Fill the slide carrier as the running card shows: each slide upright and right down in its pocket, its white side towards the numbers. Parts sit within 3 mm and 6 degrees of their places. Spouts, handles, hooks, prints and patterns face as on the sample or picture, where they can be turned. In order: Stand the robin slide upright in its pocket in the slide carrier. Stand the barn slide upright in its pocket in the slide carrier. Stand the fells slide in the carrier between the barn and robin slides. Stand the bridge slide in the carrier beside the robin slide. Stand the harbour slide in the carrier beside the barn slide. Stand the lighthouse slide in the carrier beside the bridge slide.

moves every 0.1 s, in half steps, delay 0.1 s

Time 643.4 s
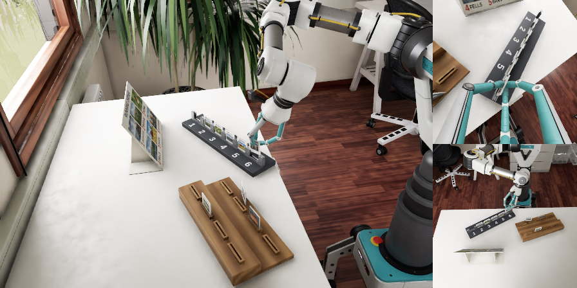C535 R526663491467588534577504564000t500493699i504504699m495504699e553578552

R509514490514498509500e486498457
R509512488515500511500e485492449
R509512488515500511500e487486447
R507512490512500509500e490488457
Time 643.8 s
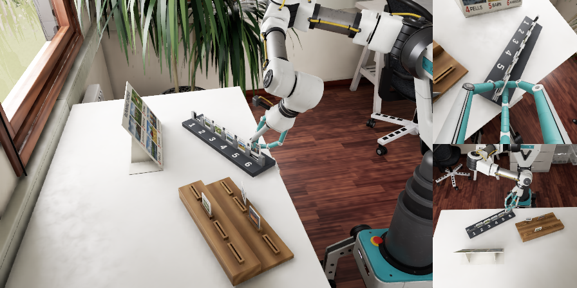C535 R526666490462583541576503564000t500493699i504504699m495504699e551577545

R504512494e495492474
R504512498e499494488
R502512500e500496494
R502512498e498504498
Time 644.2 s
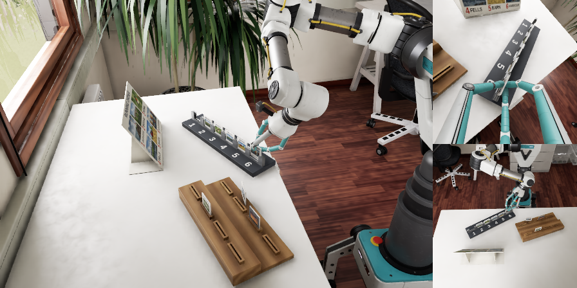C535 R527668490460580544576503565000t500493699i504504699m495504699e549575538

R502512498e498508498
R502514498
R502510498
hold
